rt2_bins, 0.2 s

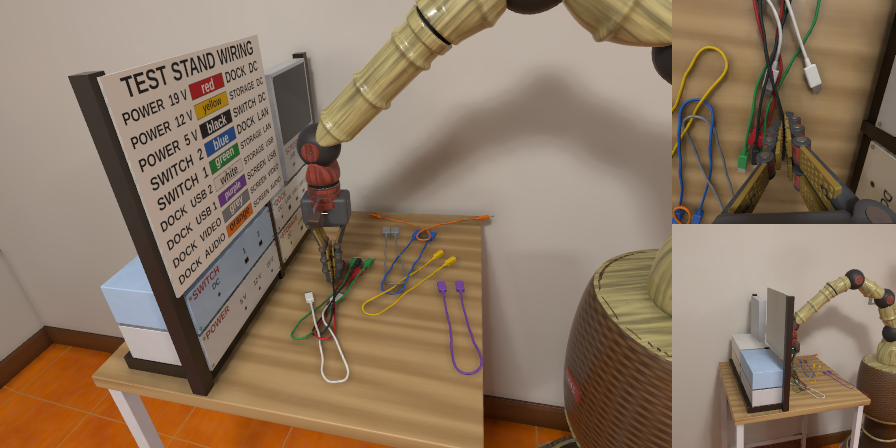R 649 -163 29, 1 0 -100, 100 -7 1, 2. Base. Camera 515 573 549, 14 -87 -48, -99 -10 -10

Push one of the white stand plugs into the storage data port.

0 139 128 129 128 128 149 255 128 128 128
